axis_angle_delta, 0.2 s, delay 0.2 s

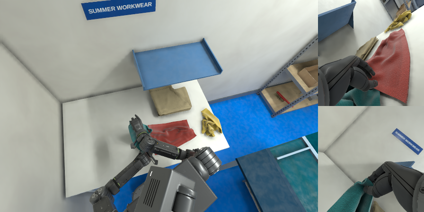R 506 -92 231, 61 -8 -79, 78 -11 61, 3, tips 14 26 105, 19 41 105, 4 42 105, -11 38 102, -24 75 92. L 341 -159 53, 13 -23 -96, -47 84 -27, 12, tips 12 -27 105, 17 -52 105, 3 -52 106, -10 -53 102, -23 -55 92. Base. Camera 119 49 1214, 35 -32 -88, -59 -80 6

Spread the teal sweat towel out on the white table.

right position: 0.0 0.0 0.0; rotation: -0.76 -0.24 0.60 0.1; gripper: 0.0; thumb: 0.0 1.2 -0.3; index: -0.2 -0.9 -0.4; middle: 0.0 -0.3 -0.1; ring: 0.0 0.0 0.0; little: 0.0 0.1 0.0
left position: 1.2 -2.6 -2.8; rotation: 0.52 0.13 -0.85 0.6; gripper: 1.3; thumb: 0.0 0.0 0.0; index: 0.0 0.0 0.0; middle: 0.0 0.0 0.0; ring: 0.0 -0.1 0.0; little: 0.0 0.0 0.0
base: 0.0 0.0 0.0
